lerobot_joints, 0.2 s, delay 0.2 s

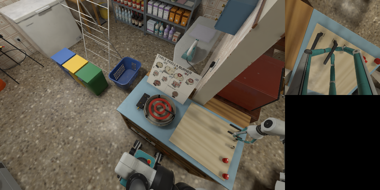R joints 94 73 -86 75 -93 94 11, 545 -528 910, 0 -3 -100, -99 16 0, 15, tips 0 -11 199, 13 8 200, -13 8 200. Torso joints 296. Base. Camera 104 18 1803, 42 23 -88, 47 -88 -1
{"j1.pos": 94.4, "j2.pos": 72.7, "j3.pos": -85.9, "j4.pos": 74.8, "j5.pos": -93.1, "j6.pos": 93.8, "j7.pos": 10.9, "grip.pos": 8, "thumb_x.pos": 0.0, "thumb_y.pos": -10.5, "thumb_z.pos": 199.4, "index_x.pos": 13.3, "index_y.pos": 7.7, "index_z.pos": 199.9, "middle_x.pos": -13.1, "middle_y.pos": 7.9, "middle_z.pos": 199.7, "t1.pos": 296.4, "forward.pos": 0.0, "left.pos": 0.0, "turn_left.pos": 0.0}

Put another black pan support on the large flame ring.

{"j1.pos": 99.8, "j2.pos": 70.1, "j3.pos": -83.6, "j4.pos": 76.8, "j5.pos": -93.1, "j6.pos": 101.9, "j7.pos": 8.6, "grip.pos": 0, "thumb_x.pos": 0.0, "thumb_y.pos": -1.9, "thumb_z.pos": 196.3, "index_x.pos": 9.6, "index_y.pos": 1.0, "index_z.pos": 198.0, "middle_x.pos": -9.2, "middle_y.pos": 0.3, "middle_z.pos": 197.6, "t1.pos": 295.8, "forward.pos": 0.0, "left.pos": -0.1, "turn_left.pos": 0.0}
